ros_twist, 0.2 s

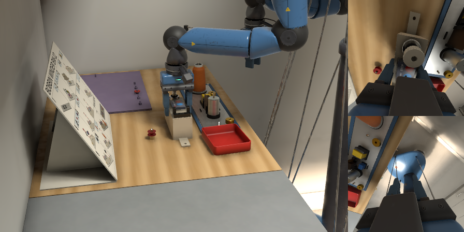R 242 -38 952, 0 0 -100, -8 -100 0, 36. L 340 294 879, 0 0 -100, -74 -67 0, 58. Base. Camera -413 1462 1480, 50 -76 -41, -84 -54 -3

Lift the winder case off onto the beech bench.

right_twist: {linear: {x: 0.000, y: 0.000, z: 0.000}, angular: {x: 0.00, y: 0.00, z: 0.00}}
right_gripper: {position: 0.036}
left_twist: {linear: {x: -0.001, y: 0.003, z: -0.005}, angular: {x: 0.00, y: 0.00, z: 0.00}}
left_gripper: {position: 0.082}
cmd_vel: {linear: {x: 0.000, y: 0.000}, angular: {z: 0.00}}
